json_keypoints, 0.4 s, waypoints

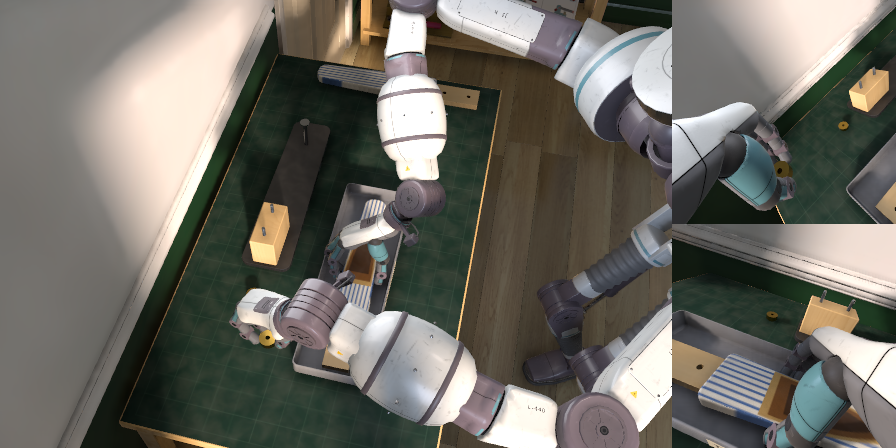R 676 -141 28, 15 26 -95, 88 -48 1, 72, tips 21 9 153, 29 102 155, 5 101 153. L 906 81 264, 0 0 -100, -69 72 0, 21, tips 22 -40 153, 31 -80 154, 5 -83 154. Base. Camera 943 724 1503, -14 -56 -82, -96 27 -2
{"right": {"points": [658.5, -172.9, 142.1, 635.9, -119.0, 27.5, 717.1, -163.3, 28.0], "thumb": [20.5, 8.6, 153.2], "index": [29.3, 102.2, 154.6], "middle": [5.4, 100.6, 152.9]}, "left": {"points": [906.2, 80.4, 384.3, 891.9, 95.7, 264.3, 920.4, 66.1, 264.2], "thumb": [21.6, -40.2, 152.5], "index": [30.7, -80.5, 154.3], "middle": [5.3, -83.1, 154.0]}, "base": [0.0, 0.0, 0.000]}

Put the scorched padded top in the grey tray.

{"right": {"points": [658.7, -173.4, 168.3, 629.1, -114.9, 54.2, 723.4, -167.4, 53.9], "thumb": [21.4, 1.3, 153.2], "index": [29.3, 111.1, 154.6], "middle": [5.4, 112.2, 154.8]}, "left": {"points": [906.6, 80.1, 384.4, 897.4, 90.1, 264.5, 915.6, 71.2, 264.4], "thumb": [23.9, -63.2, 144.5], "index": [29.8, -65.6, 149.6], "middle": [6.4, -75.1, 151.0]}, "base": [0.1, -0.1, 0.000]}
